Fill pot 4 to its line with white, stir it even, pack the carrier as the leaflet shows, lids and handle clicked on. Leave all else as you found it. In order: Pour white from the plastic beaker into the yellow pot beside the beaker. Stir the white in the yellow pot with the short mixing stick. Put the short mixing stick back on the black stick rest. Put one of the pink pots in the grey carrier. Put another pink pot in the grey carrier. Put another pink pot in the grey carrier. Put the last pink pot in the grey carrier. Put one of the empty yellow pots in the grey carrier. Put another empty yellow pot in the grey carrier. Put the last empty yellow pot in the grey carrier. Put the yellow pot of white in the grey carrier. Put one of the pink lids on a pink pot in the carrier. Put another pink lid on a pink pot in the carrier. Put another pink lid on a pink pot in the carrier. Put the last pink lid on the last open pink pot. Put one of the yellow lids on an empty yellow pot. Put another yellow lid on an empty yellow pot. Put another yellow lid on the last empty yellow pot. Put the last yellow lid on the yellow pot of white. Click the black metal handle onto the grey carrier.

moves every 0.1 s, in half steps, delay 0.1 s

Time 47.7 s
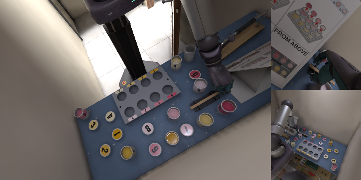C562 R557661314500600495548496412037t515521624i524573625m506573625r490540566l478539560e508529353

R501500494500502498500
hold
R498498502
hold
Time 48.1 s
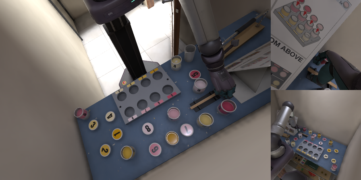C562 R559661311502600496545495411038t515520624i524573625m506574625r490540566l478539560e508531352

R498506502t500505500i500496500m500496500
R498520502
R498532502i500496500m500496500
R498540502t500504500i500496500m500496500
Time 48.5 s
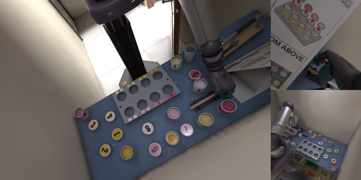C562 R559663311502600496545495411032t515524624i524570625m506571625r490540566l478539560e508532352

R498532502t500501500i500499500m500499500
R498520502t501508498i499497499m500497499r500500499l500500499
Rt500501500i500499500m500498500
Rt501510498i500495499m500496499r500500499
